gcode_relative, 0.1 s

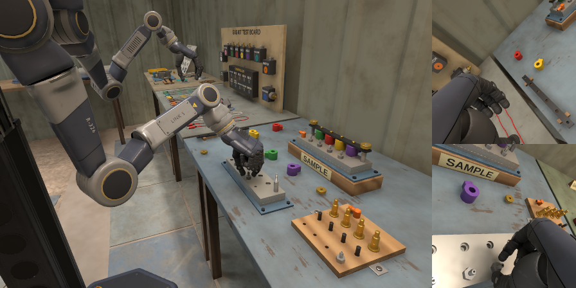R 477 -116 51, 0 0 -100, 79 -62 0, 6, tips 14 31 124, 16 61 124, 7 43 68, -10 40 61, -22 39 55. L 439 347 251, 0 0 -100, -98 18 0, 39, tips 15 -20 124, 21 -75 125, 4 -74 125, -12 -75 122, -27 -77 109. Base. Camera 204 -688 425, 28 87 -41, 94 -33 -5

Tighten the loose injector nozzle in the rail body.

T1 G91 G1 X-0.3 Y-0.1 Z-1.8 A0.1 B-0.1 C4.5 S9.8
T1 M100 (ring) 0.0 -0.3 1.2
T2 G91 G1 X-0.4 Y-0.2 Z0.2
